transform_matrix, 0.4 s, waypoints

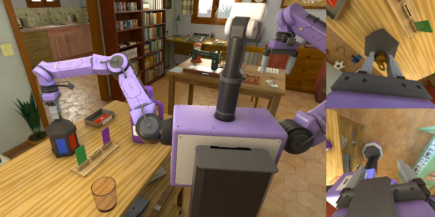R 336 -259 448, 0 0 -100, 0 -100 0, 94. L 269 726 219, 0 0 -100, -96 -27 0, 38. Base. Camera -529 163 706, 88 6 -47, 7 -100 1
right matrix: 1.000 0.002 0.002 0.336 0.002 -1.000 0.001 -0.259 0.002 -0.001 -1.000 0.448; gripper: 0.094
left matrix: 0.273 -0.962 0.003 0.269 -0.962 -0.273 0.002 0.726 -0.001 -0.003 -1.000 0.219; gripper: 0.038
base: 0.000 0.000 0.000

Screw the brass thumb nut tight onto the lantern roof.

right matrix: 1.000 0.002 0.003 0.336 0.002 -1.000 0.001 -0.259 0.003 -0.001 -1.000 0.448
left matrix: 0.967 -0.253 -0.001 0.268 -0.253 -0.967 0.001 0.725 -0.001 -0.001 -1.000 0.219
base: 0.000 0.000 0.001
